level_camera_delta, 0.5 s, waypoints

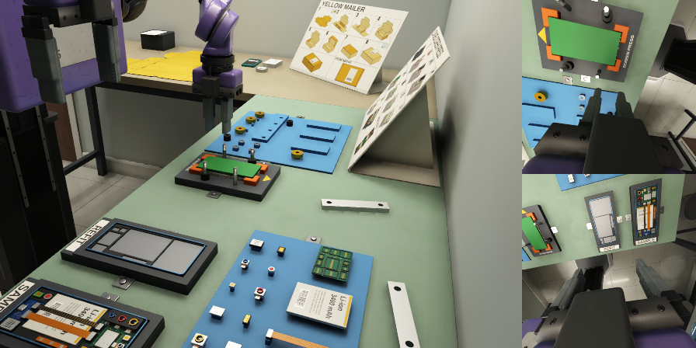R -221 151 533, 0 100 0, -34 0 -94, 94. L -81 334 870, 0 100 -1, -95 0 32, 28. Base. Camera 411, 2 46 89, 100 -4 0

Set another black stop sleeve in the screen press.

R500500500500500500500 L510529595501500500500 B500500500
